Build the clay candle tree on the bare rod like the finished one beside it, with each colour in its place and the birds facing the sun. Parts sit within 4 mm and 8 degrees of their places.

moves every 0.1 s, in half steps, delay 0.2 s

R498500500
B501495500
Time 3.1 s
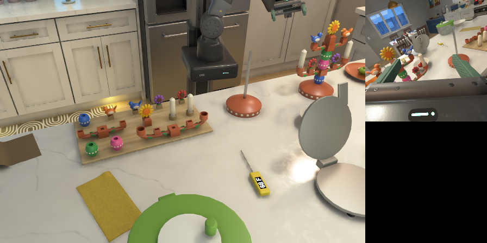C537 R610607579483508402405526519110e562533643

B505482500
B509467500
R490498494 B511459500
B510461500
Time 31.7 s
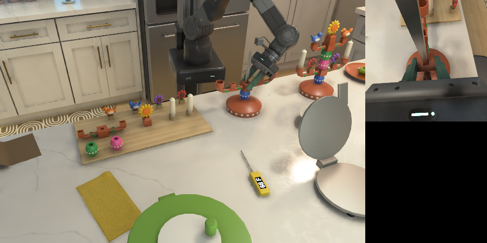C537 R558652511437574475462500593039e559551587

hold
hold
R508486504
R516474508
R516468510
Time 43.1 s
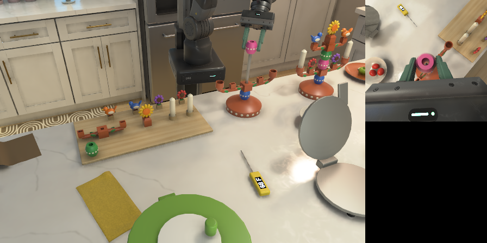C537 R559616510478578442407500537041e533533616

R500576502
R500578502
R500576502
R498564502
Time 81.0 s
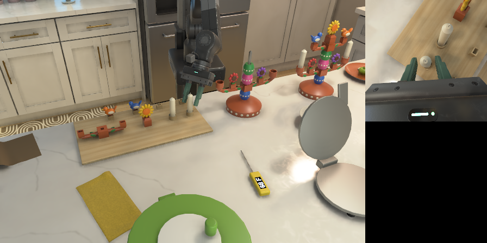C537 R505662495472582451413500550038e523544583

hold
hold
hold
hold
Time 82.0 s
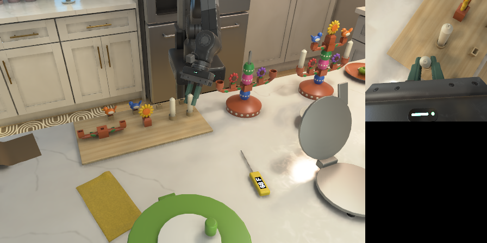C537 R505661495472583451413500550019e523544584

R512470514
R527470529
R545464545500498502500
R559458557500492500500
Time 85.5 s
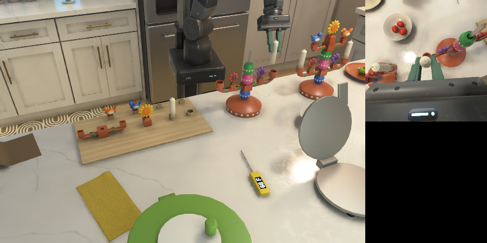C537 R586624525505582443400500490019e534532622

R500516486
R500520496
R498522502
R498522502
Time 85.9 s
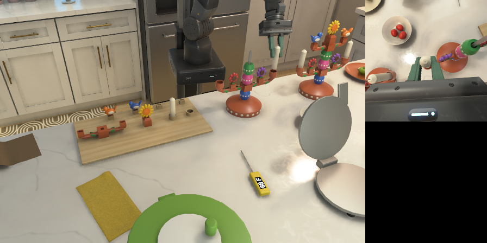C537 R586628521505582443400500490019e537533618

R498524500
R498524500
R498516502
hold
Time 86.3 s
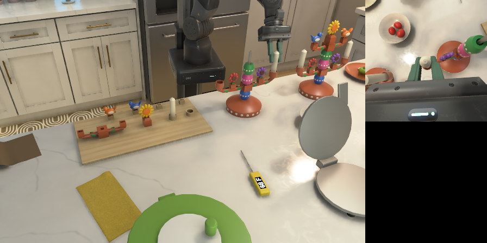C537 R586633521505582443400500490019e539534616

hold
hold
R500498500502500500519
hold
hold
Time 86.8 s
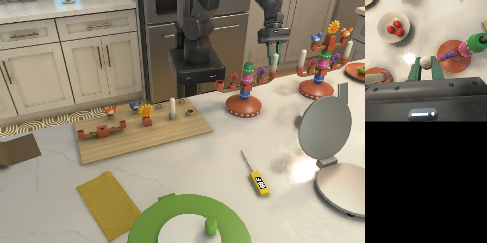C537 R586634521505582443400500490019e539534615

R498500502
hold
hold
hold
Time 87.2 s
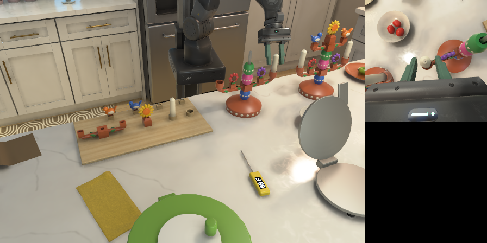C537 R586634521505583444400500490038e539534615

R498478516
R495456530
R489448536
R483452532
R473458523
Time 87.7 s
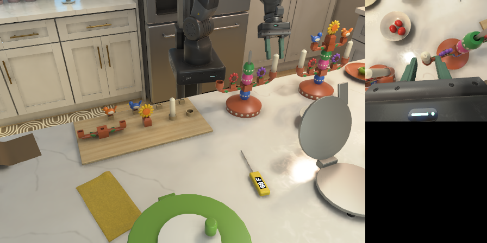C537 R585627526505583444400500490038e534532621

R460464515
R432478500
R408494486
R397510474498506500500
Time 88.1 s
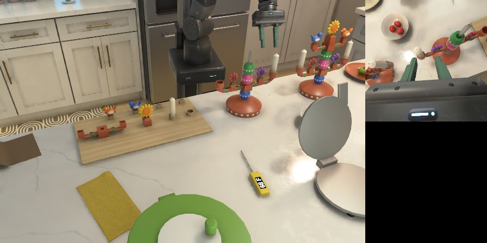C537 R576619529506583444400500490038e526530629

R395518464498514500503
R395526458500518500500
R397530456500520500506
R399534456500522500500
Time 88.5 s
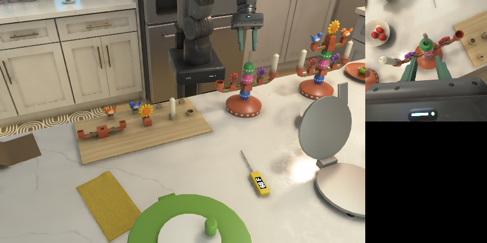C537 R554623521502582443400501498038e523530629

R399534454498522502504
R399534452498524502500
R401534452500524502503
R401536450500524500500
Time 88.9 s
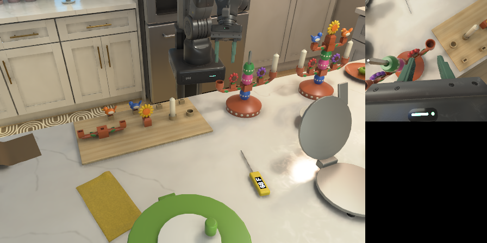C537 R532630511492582443401501514047e524531619

R401536450498524500500
R401534450498522502500
R403534450500520502500
R405534450500516502500
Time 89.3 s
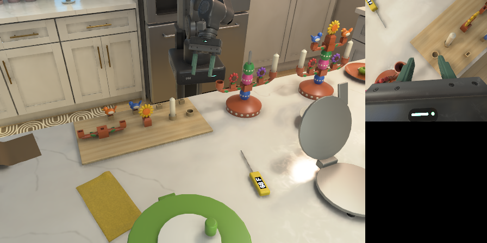C537 R511638500483582445405501531050e523534605

R411534450498510502500
R429528458
R451522471
R476510487
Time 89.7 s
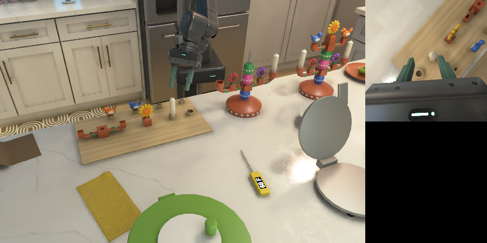C537 R492645490478582447408500538050e518540591

hold
R500498502
hold
hold
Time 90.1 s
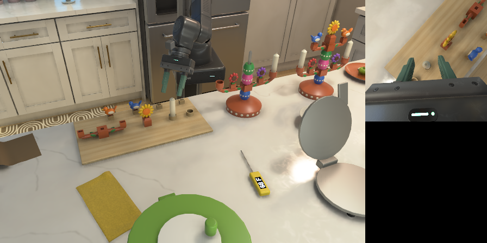C537 R489647488478582447408500538050e517541589

hold
R504496502
R504496504
hold
hold
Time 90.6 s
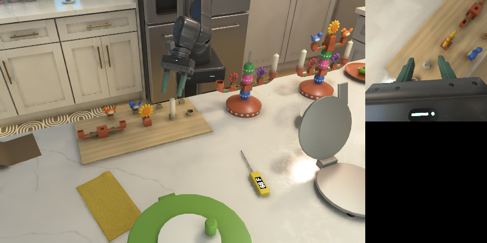C537 R489647488478582447408500538050e517541589

hold
R502518502500502498488
R502540502
R500550500500500500500
R500548502
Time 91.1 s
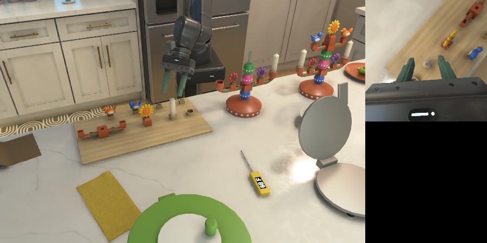C537 R490649488478582447408501539050e517542586

R502544504
R502536504
R500520502
hold
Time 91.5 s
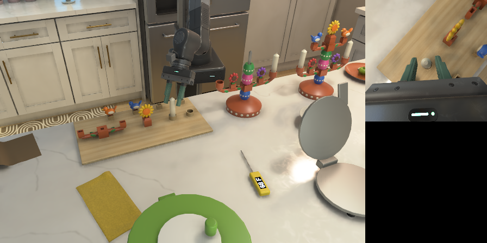C537 R490660488478582447408500539038e515546580

hold
R502498502500500500462
hold
hold
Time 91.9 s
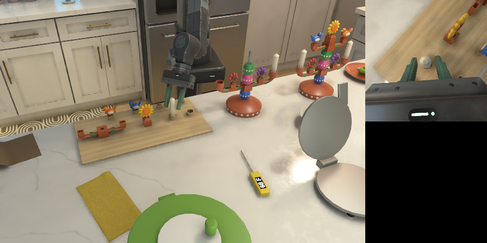C537 R489662488478582447408500539038e515546579

hold
hold
hold
hold
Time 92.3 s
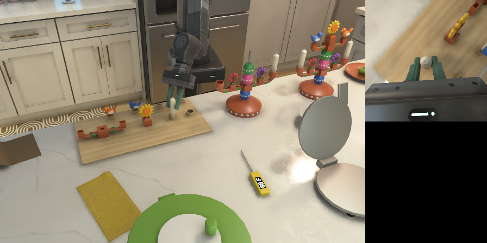C537 R490662488478582447408500539019e515546579

hold
R498476502
R500452502
R508436506
R516426508
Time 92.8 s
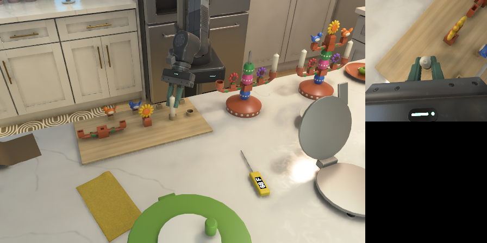C537 R489657488478582447408501539019e516544582

R536418517500498500500
R555414527
R573418534500496500500
R585430538500494500500
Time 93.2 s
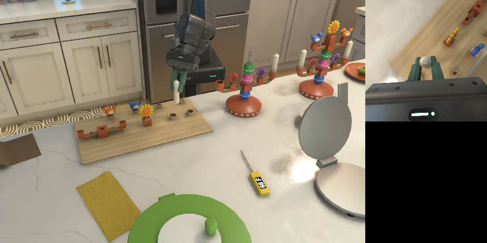C537 R497640491479582447407500538019e520538596

R591442540500494500500
R595452542500496500500
R599464540500496500500
R599476538500496498500
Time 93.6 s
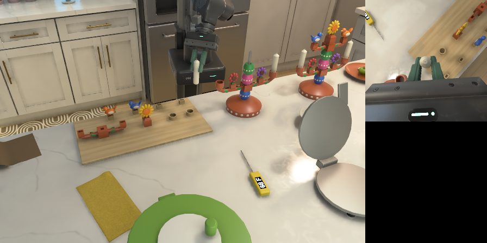C537 R516627500480582446406500534019e524533611

R581488530500496498500
R560498519
R530502509
hold
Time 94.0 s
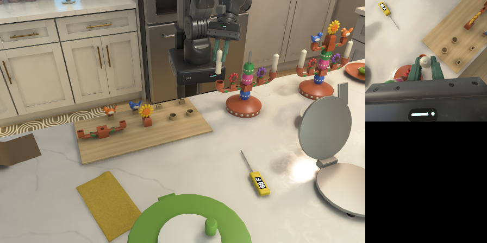C537 R534623506482582445405500532019e526532616

hold
R500498500
R500498498
R494500484
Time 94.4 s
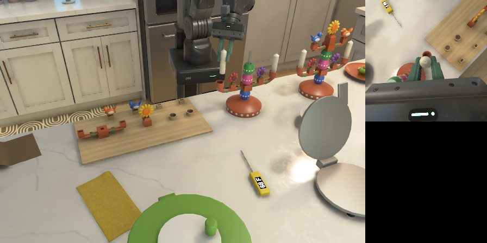C537 R535624506482582445405501532019e526532616

R489500470
R487506468
R489510474
R494516488
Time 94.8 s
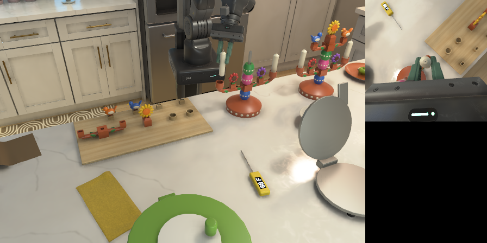C537 R533624501482582445405501532019e527533612

R498520498
R500522502
R500524502
R500524502
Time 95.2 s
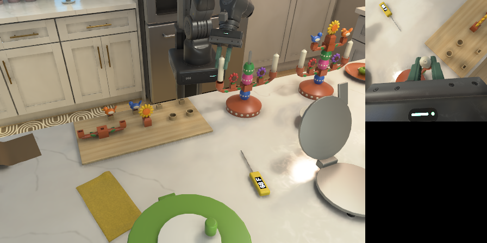C537 R533629499482582445405501532019e528534608

R500524502
R502518504
R502508502
hold
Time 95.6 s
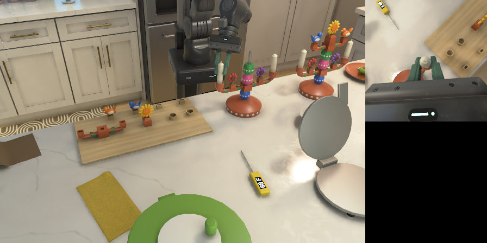C537 R532634499482582445405501532019e529535606

hold
hold
R500498502500500500519
hold
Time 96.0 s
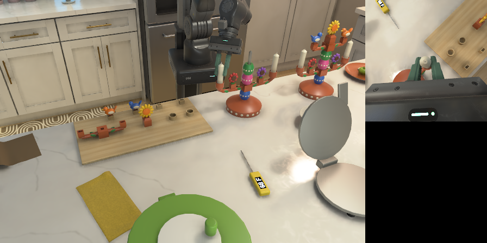C537 R532634499482582445405501532019e529535606

hold
hold
hold
hold
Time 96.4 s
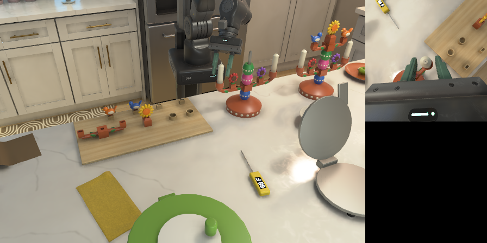C537 R533634499482582445405501532038e529535606

hold
hold
hold
hold
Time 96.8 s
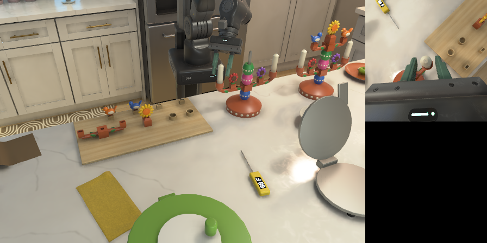C537 R533634499482582445405501532038e529535606

hold
hold
R498496504
R502480514
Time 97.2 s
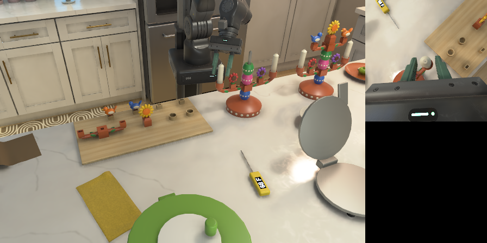C537 R533634499482582445405501532038e529535606

R507460526
R509446538
R505442540
R493452532
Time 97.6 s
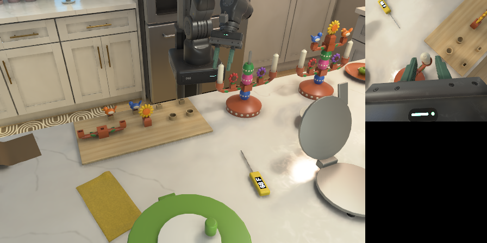C537 R534626504482582445405501532038e527533613

R478466519
R452488503500504500500
R428508486500508500500
R413524472500516502500
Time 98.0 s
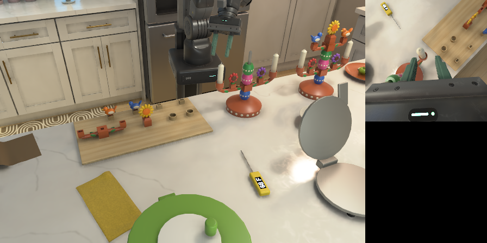C537 R529619508481582445406501533038e524531621

R405532466500524502503
R403536464498530502500
R403536464498532502508
R405536462498534502500
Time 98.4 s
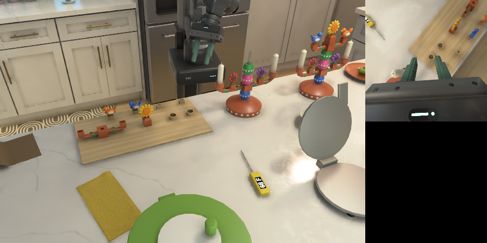C537 R509626501472581449412500548038e523533611

R405536462498536502513
R405536462498536502500
R405534464498536502505
R407534464498536502500
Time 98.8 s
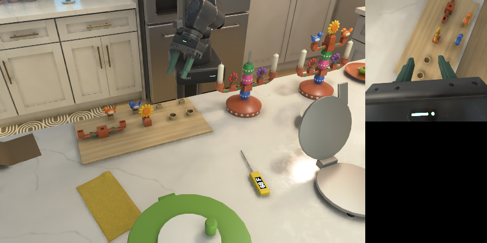C537 R488634492459581457428500569051e520538595

R407534464498536504505
R407534464498532504500
R407534464498530502503
R409534462498526502500
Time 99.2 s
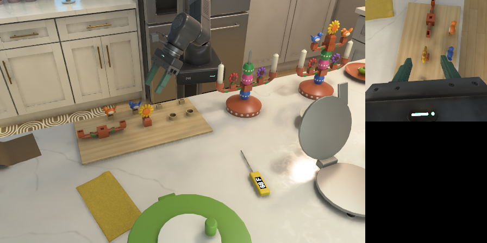C537 R467642484448580469448500585061e514547578

R411534460500522502500
R413536460500512502500
R413538458
R417538456
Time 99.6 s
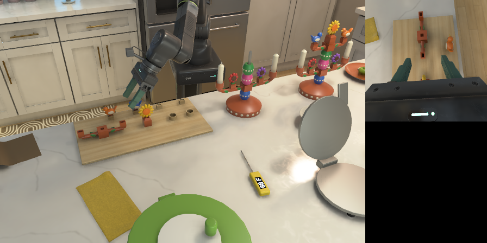C537 R448650474444579477462499592064e505559564

R423538458
R441532467
R461522477
R482510488
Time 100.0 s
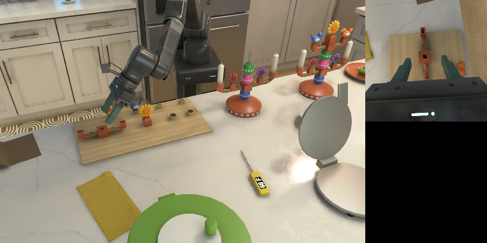C537 R431659465444579477462499592064e496571554

hold
hold
hold
hold
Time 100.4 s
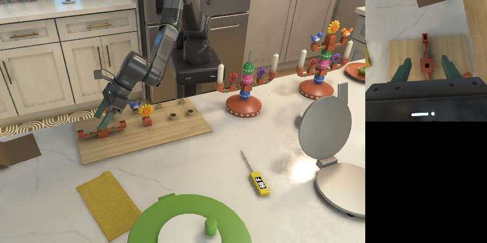C537 R428660463443579477462500592064e495574553

hold
R504496504
hold
R504496502
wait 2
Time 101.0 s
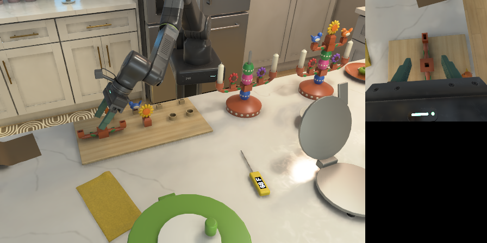C537 R429660464443579477462500592064e495573553

hold
R500522502500500500488
R500544502
R500552502
R502542504
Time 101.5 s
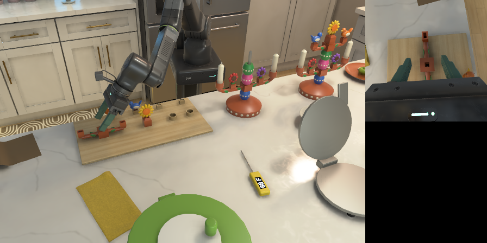C537 R429665463444579477462500592052e494576551

R502526504
hold
hold
R502496502500502500460
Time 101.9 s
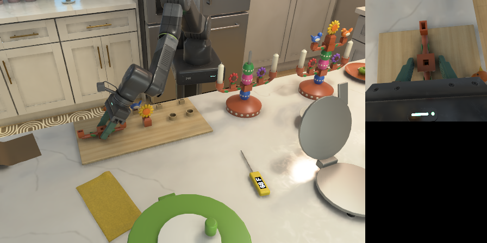C537 R429671464443579477462500592052e494579549

R502498502500502500460
R502498502500500500460
hold
hold
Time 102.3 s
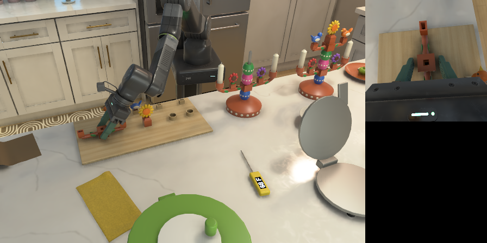C537 R429671463443579477462500593052e494579549

R502498502498500500464
hold
hold
hold
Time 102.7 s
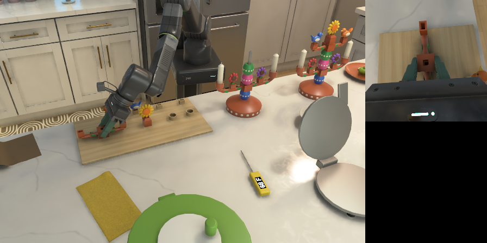C537 R429671463443579477462500593034e494578550

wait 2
R502476502
R506450504
R518422510
R532410517
R547410525
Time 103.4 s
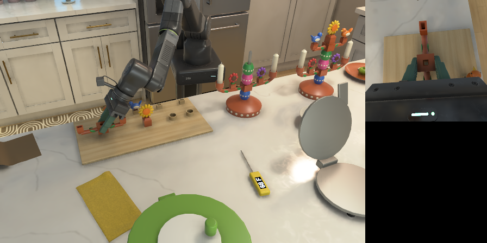C537 R430662464444579477462500593034e496573553

R563418531
R573428536
R579434540
R583442542
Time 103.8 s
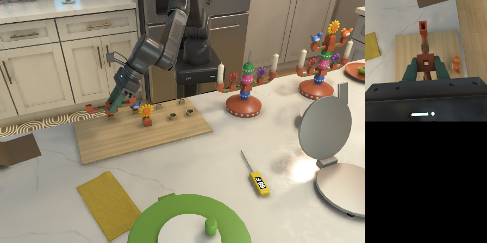C537 R443645470443579476462501593034e503560563

R585448544
R587454544
R589456546
R591458546
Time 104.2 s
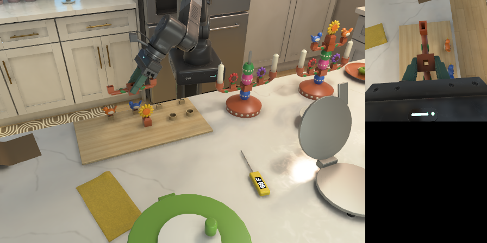C537 R461633479443579476462500593034e513549575

R591462546
R591464546
R591464546
R593466546
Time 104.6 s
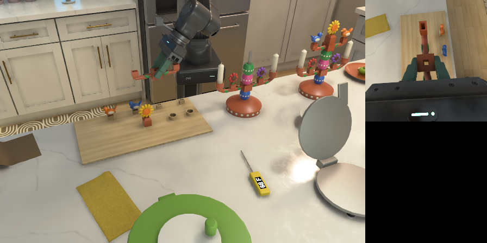C537 R480625489443579476462501593034e521542586

R593468548
R593468548
R591470548
R593470546
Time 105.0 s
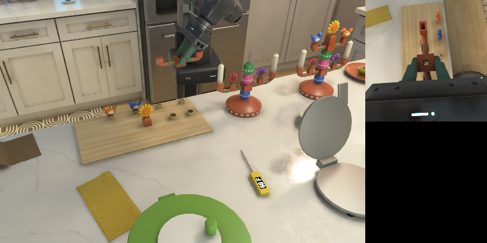C537 R500618499443579476462500593034e527537598

R593472546
R593472548
R593474548
R595476546
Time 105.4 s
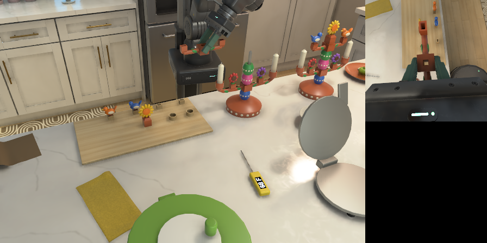C537 R520612509443579476462501593034e531535606

R595480544
R595484544
R591490542
R575496532
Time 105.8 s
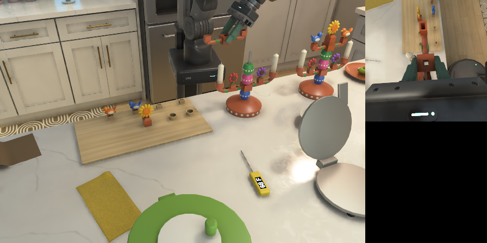C537 R541608519443579476462501593034e535534612

R554502519
R526504509
hold
hold
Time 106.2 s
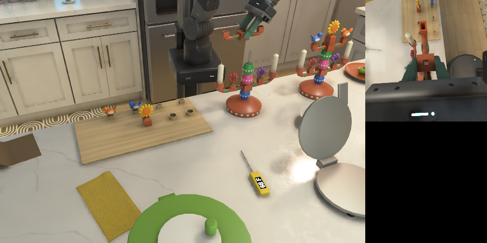C537 R553608524443579476462500593034e539535612

hold
R500498502
hold
hold
R496500500
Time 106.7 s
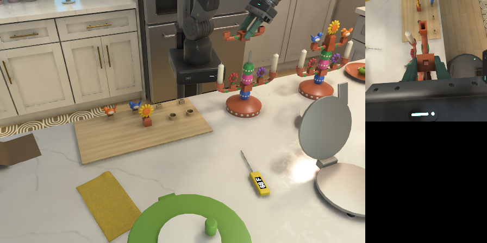C537 R553608524443579477462500593034e539535612

hold
R498498502
hold
hold
R506498484
